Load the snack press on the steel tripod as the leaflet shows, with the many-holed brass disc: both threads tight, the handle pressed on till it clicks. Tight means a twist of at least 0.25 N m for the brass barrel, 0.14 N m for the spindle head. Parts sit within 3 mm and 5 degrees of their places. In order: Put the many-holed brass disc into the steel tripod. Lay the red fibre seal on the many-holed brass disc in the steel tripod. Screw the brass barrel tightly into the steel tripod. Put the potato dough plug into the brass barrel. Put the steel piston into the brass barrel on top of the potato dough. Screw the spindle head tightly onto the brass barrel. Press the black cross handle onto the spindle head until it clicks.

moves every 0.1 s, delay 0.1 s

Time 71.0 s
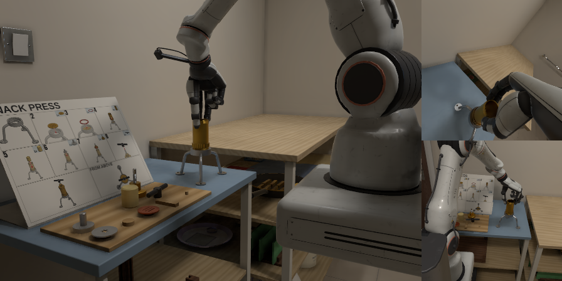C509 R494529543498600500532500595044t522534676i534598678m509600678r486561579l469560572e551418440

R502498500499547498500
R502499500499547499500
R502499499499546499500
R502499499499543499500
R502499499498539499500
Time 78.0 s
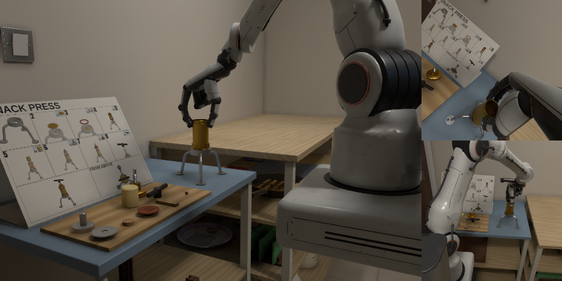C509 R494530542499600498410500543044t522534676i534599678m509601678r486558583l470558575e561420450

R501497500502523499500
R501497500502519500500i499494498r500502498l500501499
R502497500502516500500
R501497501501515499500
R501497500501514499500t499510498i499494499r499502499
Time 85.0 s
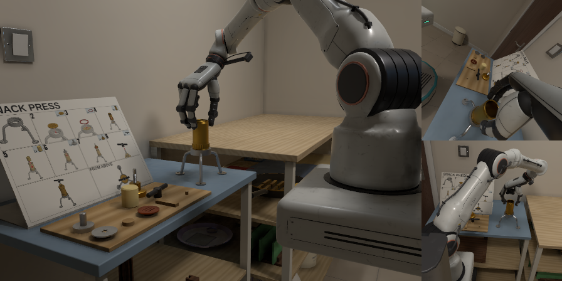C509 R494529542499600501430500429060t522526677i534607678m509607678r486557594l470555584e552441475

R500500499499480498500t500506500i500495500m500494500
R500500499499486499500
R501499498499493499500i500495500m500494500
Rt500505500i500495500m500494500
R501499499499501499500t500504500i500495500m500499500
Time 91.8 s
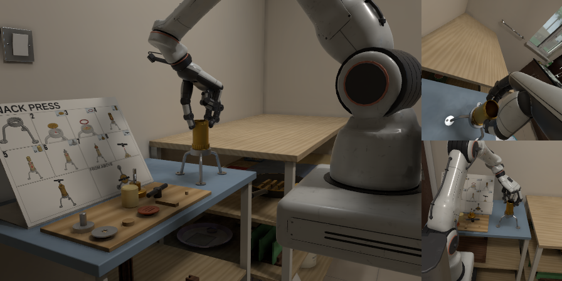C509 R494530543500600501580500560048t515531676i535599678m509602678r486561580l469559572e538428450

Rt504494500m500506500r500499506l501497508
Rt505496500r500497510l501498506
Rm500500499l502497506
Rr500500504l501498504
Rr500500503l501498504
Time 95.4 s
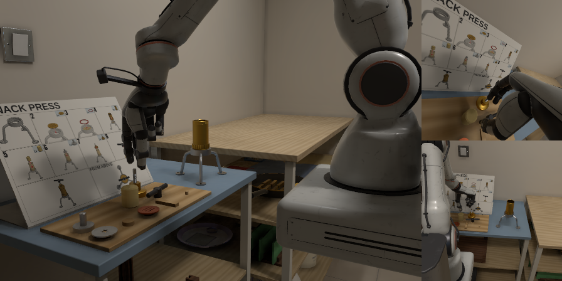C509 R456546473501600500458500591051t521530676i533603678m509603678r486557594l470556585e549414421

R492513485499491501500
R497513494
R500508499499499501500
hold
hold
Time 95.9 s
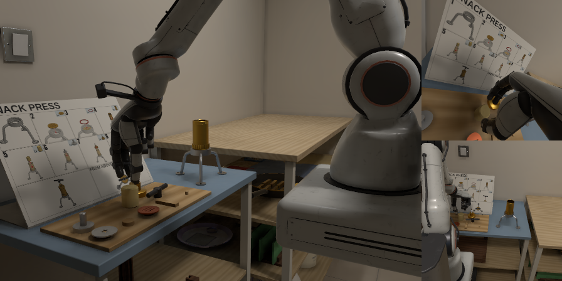C509 R453552467500600500448500585051t521530676i533603678m509603678r486557594l470556585e545416421

hold
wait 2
R501498501
R501498502
hold
hold
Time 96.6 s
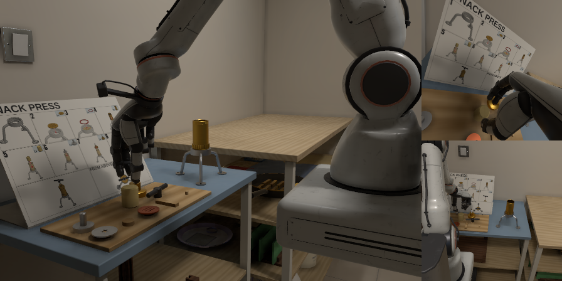C509 R453552468500600500448500585051t521530676i533603678m509603678r486557594l470556585e545416421

R501500500
R501504500
R500509501500501500500
R500513501
R500515500t500503500i500496499m500498500
R501514500t500505500i500494499m500495500
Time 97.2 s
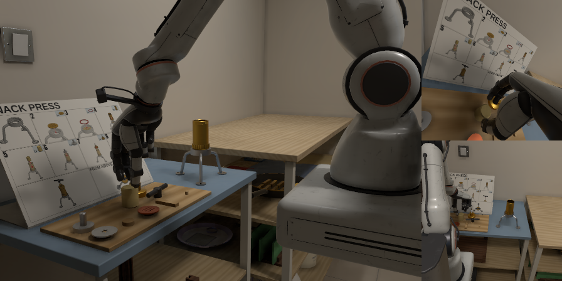C509 R452555468500600500449500586051t521530676i533603678m509603678r486557594l470556585e542417422

R501510500i500495500
R502505500t500504500i500496500m500495500
Rt500503500i500497500m500495500
R501499500500500500500t500503500i500495500m500495500
Rt500503500m500495500
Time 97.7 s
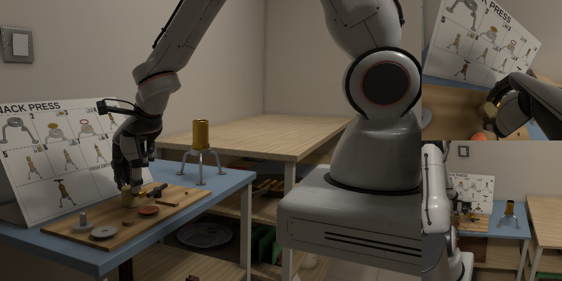C509 R453560468500600500449500586039t521536676i533597678m509596678r486557594l470556585e539419423

Rt500499500i500501500m500495500
Rt500502500i500499500m500499500
Rt501506499i500498499m500499499r500500497l501500498
Rr500500496l501500496
R501498500t500505499r500500496
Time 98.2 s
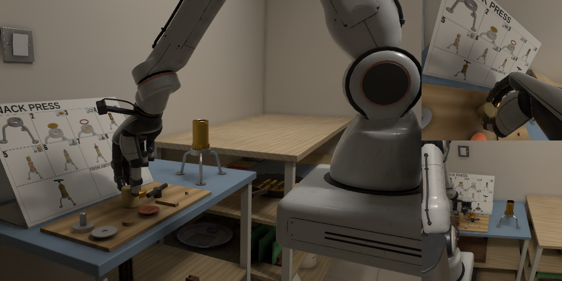C509 R452560468500600500449500586036t521536677i533595678m509593678r486557594l470556584e539419423

R501492501r500500496l501501496
R502484503r500500496l501501496
R507477512r500500496
R514472524m500498499r500501496l500501497
R519471533t501505499i500497500l500501497
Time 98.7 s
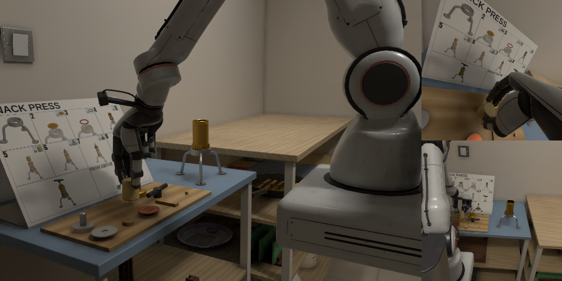C509 R454554470500600500449500586036t521537677i534595678m509594678r486557587l470557578e543416422

R521470538t501506499m500497499r499501497
R522471539r499501497l500501497
R522470540t500507499i499496499m500496499r499501497
R522470540i499495499l500501498
R522471540r500502498
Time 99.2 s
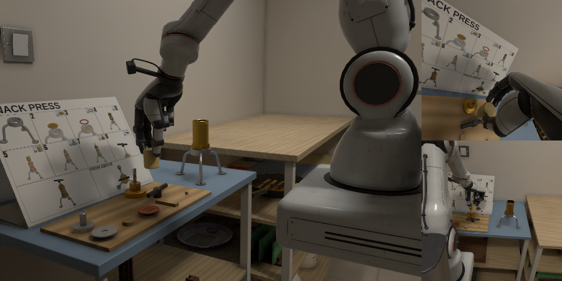C509 R465539490500600499449501586035t522538677i534595678m509593678r486558582l469558574e557412423

R522472539
R523470540501501500500
R523470539t501508498r500502499
R523471539
R523471540501500499500
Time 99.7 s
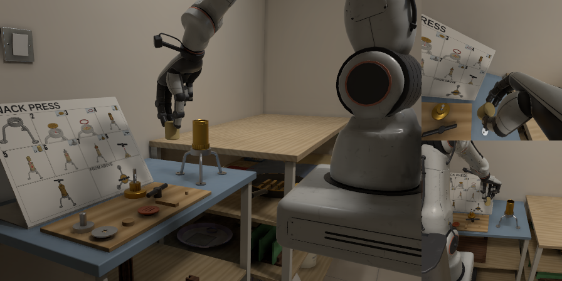C509 R476524511499600499449501586035t521537677i534594678m509593678r486560580l469559573e564411423

R523471540
R523471539
R523472539
R521477536
R518484532
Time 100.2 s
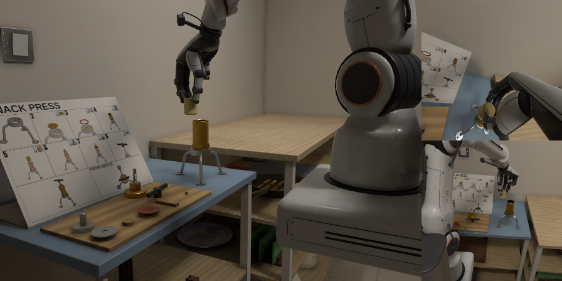C509 R488508532499600499449501586035t521538676i534594678m509593678r486561580l469559573e565412427

R513501521
R507515511
R503520504
R501516500
R501509499
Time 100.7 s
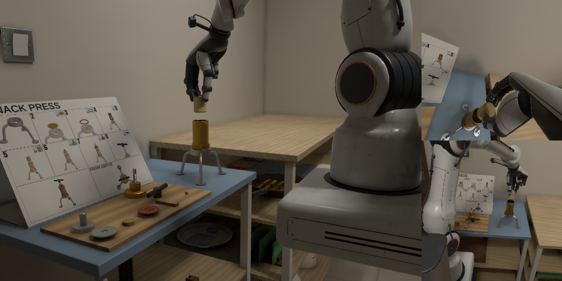C509 R494510543500600499449501586035t521538676i534594678m509593678r486561580l469559573e564413433

hold
hold
hold
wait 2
R500499498
hold
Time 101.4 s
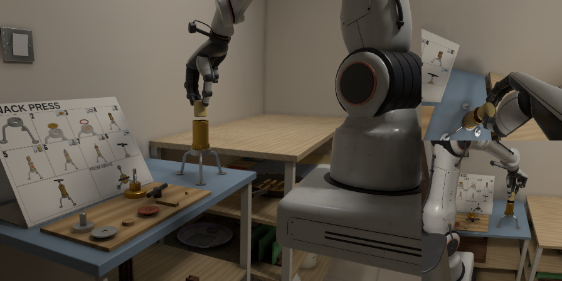C509 R494512543500600499449500586035t521538676i534594678m509593678r486561580l469559573e563413433

R501499498
hold
hold
hold
R501501500
R501503500
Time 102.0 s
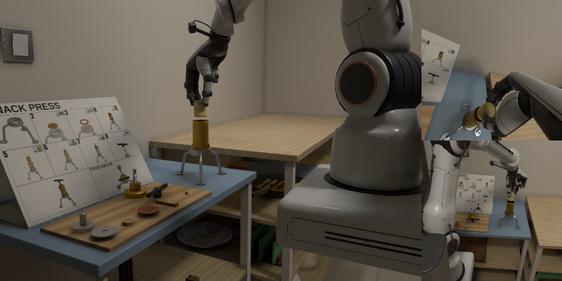C509 R494513542500600500449500586035t521538676i534594678m509593678r486561580l469559573e564413433

R501504499
R501504499500501501500
R501504499
R501504499
R500504499
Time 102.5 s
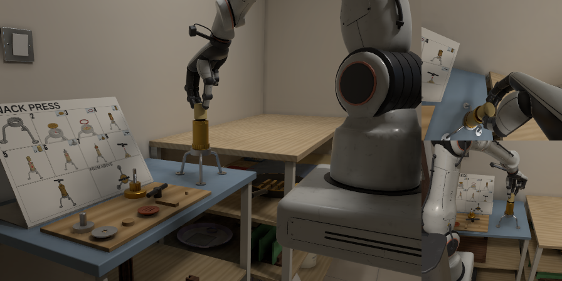C509 R494515543499600499450500586035t521538676i534594678m509593678r486561580l469559573e563413434

R500504499
R501504499
R501504499
R501504500
R500504500
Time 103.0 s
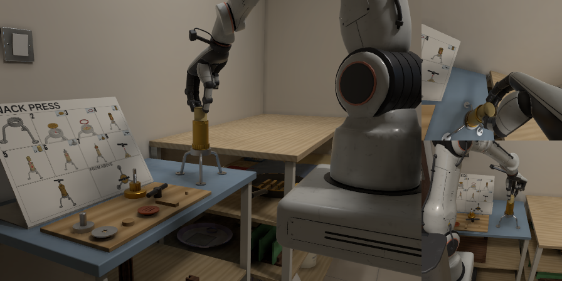C509 R494518543499600499450500586035t521538676i534594678m509593678r486561580l469559573e563414435

R500504499
R501504499
R501504499
R501504499
R500504499
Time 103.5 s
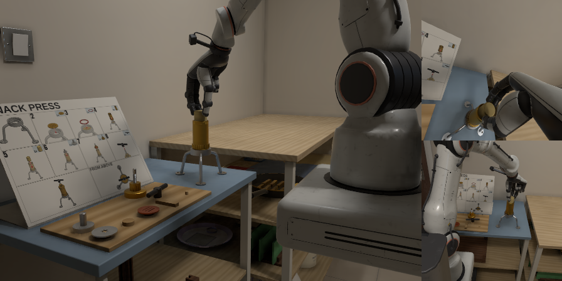C509 R494521543499600499450500586035t521538676i534594678m509593678r486561580l469559573e562414436

R500504499
R501504499
R501503499
hold
hold
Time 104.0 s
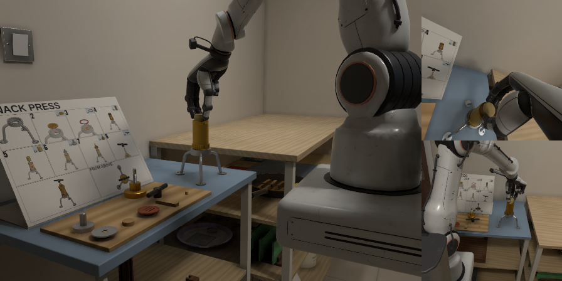C509 R494523543499600499450500586035t521538676i534594678m509593678r486561580l469559573e562414437

hold
Rt501504500i500498500m500499500
Rt500501500i500499500m500499500
Rt500499500i500501500m500501500
Rt500498500i500502500m500502500
Rt500498500i500503500m500503500
Rt500497500i500503500m500503500
Rt500497500i500504500m500505500r500497504l500499502
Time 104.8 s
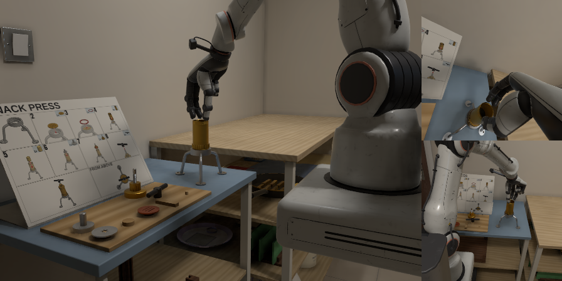C509 R494523543499600499450500586040t521535677i534597679m509596678r486561580l469559573e562414437

Rr500498504l501497508
Rm500503500r500497509l500498505
Rr500499505
Rl501500502
Rr500500503l501500502
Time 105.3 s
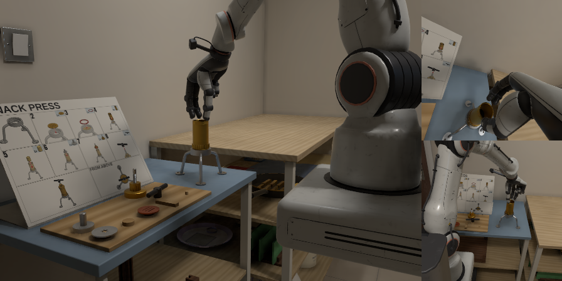C509 R494523543499600499450500586046t521533677i534600679m509600678r486558588l469557578e562414437

Rl501500502
Rr500500503l500500502
Rr500500503l500500502
Rl500500502
Rr500499502l501500502
R500496499t500506500i500493500m500494500l501499502
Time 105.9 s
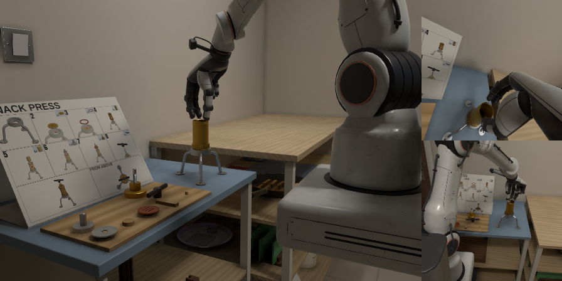C509 R494523543499600499450500586046t521533677i534600679m509600678r486558592l469556582e562414437

R500488499t500512500i500488500m500488500
R496485490500499500500t500504499i499497499m500498499
R488490475500497500500t501508499i499496499m500497499r500501496l500501497
R481501462500495499500t500502500i500497500m500496500r499500500l500500501
R477508455500495499500t500502500i500496500m500496500r500500501l500500501
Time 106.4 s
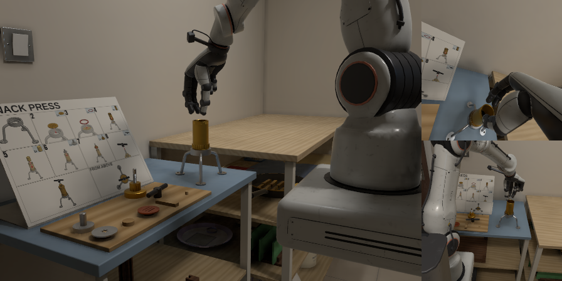C509 R492519538499600499448500585032t521541676i533593678m509594677r486557593l470556584e563413432

R476513452500494500500t500502500i500497500m500496500
R476515452499494501500t500503499i500498499m500499499r501500500l501500500
R476515452499494501500t500500501i500499500m500499500r499500500
R475515452499495500500t499500500r499500500
R475515452499495500500t500503499i500498500m500498500r500500497l500500498
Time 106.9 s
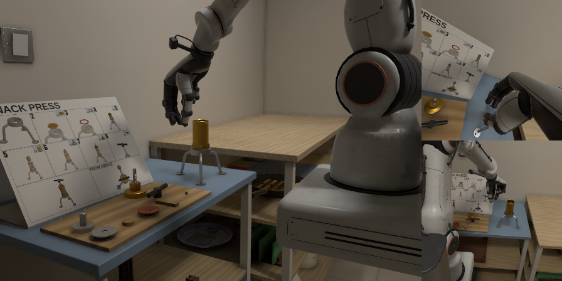C509 R479526513500600500439500579022t522545676i534588678m509588677r486557593l470556584e564411424

R475515452499494500500t500501500i501500500m500501500r501500500l500500501
R476515451499494501500i500501500m500500501r500500501l500500501
R476515452499494501500i500501500
R476515452499494500500
R476516452499494500500
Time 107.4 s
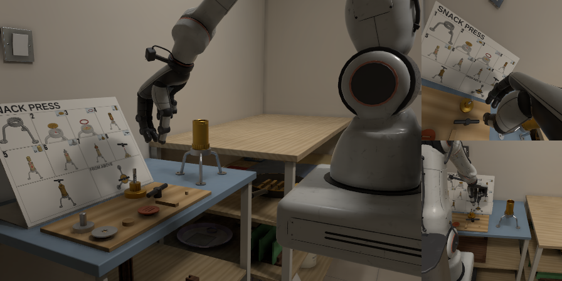C509 R465534487500600501431500573022t521545677i534588678m509589678r486557594l470556585e562411420

R477516452499495501500
R477516452498495501500
R476516452498494501500
R476516453499494500500
R477515453499494500500
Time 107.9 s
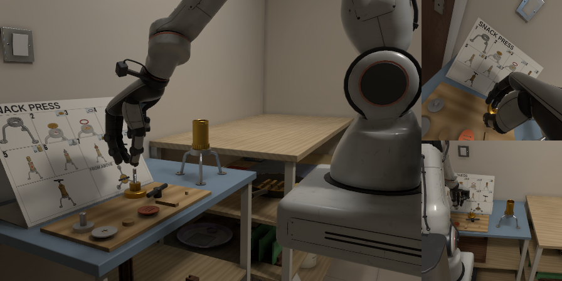C509 R451543461500600500424500565022t521545677i534588678m509588678r486557594l470556585e555412418

R477514453499494501500
R478514455499495501500
R478514457499495501500
R484514467499496501500
R492513482
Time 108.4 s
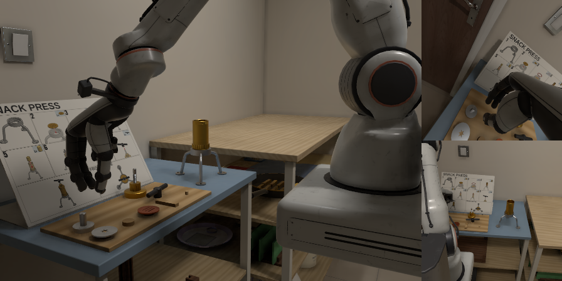C509 R438551436500600501418500558022t521545677i534588678m509588678r486557594l470556585e543416414

R498510494499499501500
R500504500
R501500501
hold
hold
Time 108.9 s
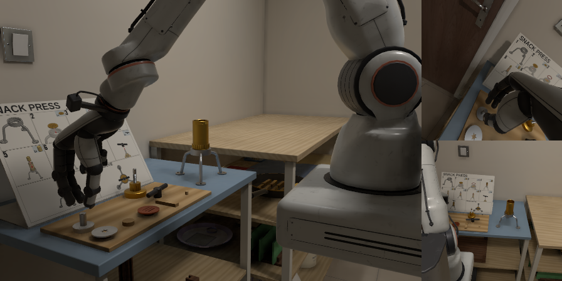C509 R436555431500600500417500556022t521545677i534588678m509588678r486557594l470556585e538418413

hold
hold
R502499502
hold
hold
R501499501
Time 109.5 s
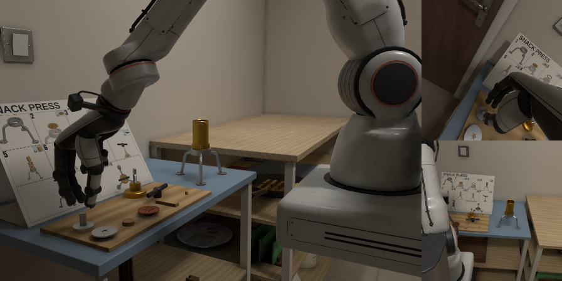C509 R436555432500600500417500556022t521545677i534588678m509588678r486557594l470556585e538418413

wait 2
R501504501
R500509501500500499500
R500512501
R500512501t500503500i500498500m500496499
R501512501t500505500i500496500m500494499
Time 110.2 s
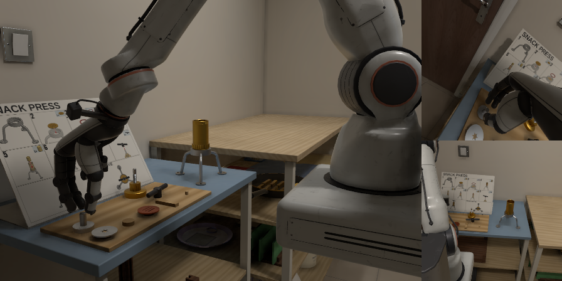C509 R436560432501600500417501556022t521545677i534588678m509588678r486557594l470556585e536419414

R501510500t500505500i500496500m500494500
R501505500t500505500i500496500m500495500
Rt500504500i500496500m500495500
Rt500504500i500496500m500495500
Rt500504500i500495500m500495500
